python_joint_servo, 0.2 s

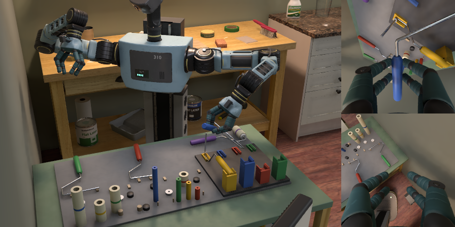R joints 123 75 -74 132 -79 103 -29, 382 -262 341, 53 -3 -85, -5 -100 0, 37, tips 19 -27 131, 19 27 131, -19 27 131, -19 -27 131. L joints 71 100 -66 114 -56 64 74, 434 346 188, 36 -53 -76, 49 81 -33, 16, tips 19 14 130, 19 -18 130, -19 -18 130, -19 14 130. Torso joints 648. Base. Camera 1762 555 950, -85 -24 -46, -27 96 -1
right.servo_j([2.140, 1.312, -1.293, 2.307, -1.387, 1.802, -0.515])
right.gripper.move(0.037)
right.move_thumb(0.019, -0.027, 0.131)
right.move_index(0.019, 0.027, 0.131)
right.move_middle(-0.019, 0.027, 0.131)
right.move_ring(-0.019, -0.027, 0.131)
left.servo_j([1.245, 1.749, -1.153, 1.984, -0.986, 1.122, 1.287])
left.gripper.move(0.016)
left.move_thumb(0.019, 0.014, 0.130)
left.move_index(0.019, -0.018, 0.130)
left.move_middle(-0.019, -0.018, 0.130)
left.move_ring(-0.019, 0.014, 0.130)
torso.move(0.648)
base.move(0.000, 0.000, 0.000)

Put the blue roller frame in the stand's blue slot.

right.servo_j([2.139, 1.312, -1.294, 2.308, -1.388, 1.802, -0.515])
right.move_thumb(0.019, -0.026, 0.131)
left.servo_j([1.318, 1.793, -1.284, 1.926, -0.839, 1.063, 1.290])
left.gripper.move(0.001)
left.move_thumb(0.019, 0.002, 0.125)
left.move_index(0.019, 0.002, 0.121)
left.move_middle(-0.019, 0.007, 0.119)
left.move_ring(-0.019, -0.009, 0.119)
